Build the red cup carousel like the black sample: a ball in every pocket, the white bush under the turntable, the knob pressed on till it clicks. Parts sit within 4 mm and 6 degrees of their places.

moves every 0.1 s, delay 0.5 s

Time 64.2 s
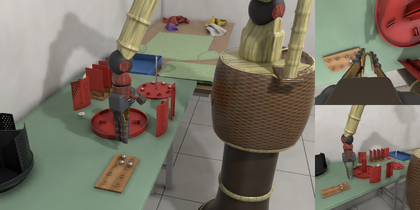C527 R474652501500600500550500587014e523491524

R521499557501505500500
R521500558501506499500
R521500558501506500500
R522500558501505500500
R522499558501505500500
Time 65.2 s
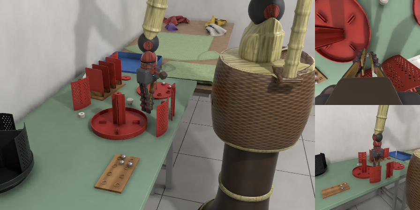C527 R494653558500600500565500576014e527484560

R521501557501505499500
R521502556501505500500
R520502554501505500500
R517503547501504500500
R513504538501504499500
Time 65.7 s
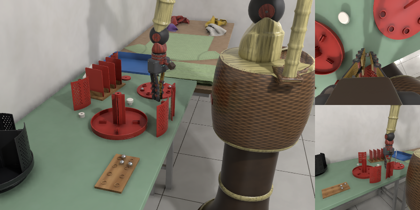C527 R504653586500600499572501569014e533483581

R509505525
R506504514
R502502505
R501500501
hold
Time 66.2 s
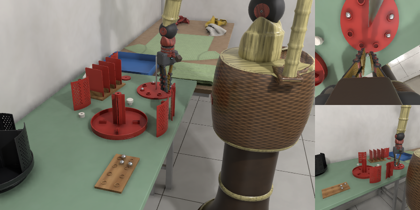C527 R513655612500600499577501563014e540486598

hold
hold
hold
R501498498
hold
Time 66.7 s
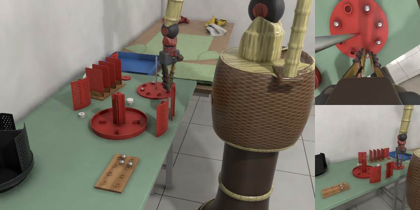C527 R515657618501600500578500562014e540487601

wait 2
R500502499
R500504500
R500506500
R500505500500501501513
R501503499
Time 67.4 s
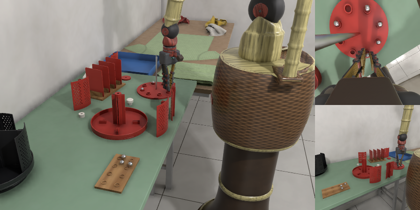C527 R515657618501600500578500562014e540487601

Re493501502
hold
hold
hold
hold
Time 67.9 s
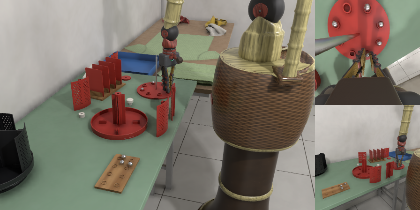C527 R515660618500600499579500561014e539490602

hold
hold
hold
R501492499
R499486496
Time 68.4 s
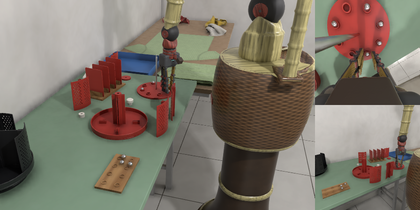C527 R515660618500600500579500561027e538490602

R490482486
R481484472500501500500
R475490458
R475496448500502499500
R478498443
R481497442500502500500
R484497441
